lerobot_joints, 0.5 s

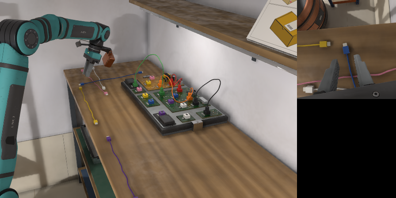R joints -23 21 84 14 95 36, 705 338 59, -40 9 -91, 24 97 0, 30. Base. Camera -136 -1011 616, 63 66 -41, 72 -69 -1
{"j1.pos": -23.4, "j2.pos": 20.7, "j3.pos": 83.7, "j4.pos": 14.1, "j5.pos": 94.8, "j6.pos": 36.2, "grip.pos": 27, "forward.pos": 0.0, "left.pos": 0.0, "turn_left.pos": 0.0}

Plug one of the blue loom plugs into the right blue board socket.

{"j1.pos": -24.0, "j2.pos": 20.2, "j3.pos": 88.2, "j4.pos": 14.4, "j5.pos": 90.5, "j6.pos": 35.6, "grip.pos": 27, "forward.pos": 0.0, "left.pos": 0.1, "turn_left.pos": 0.0}
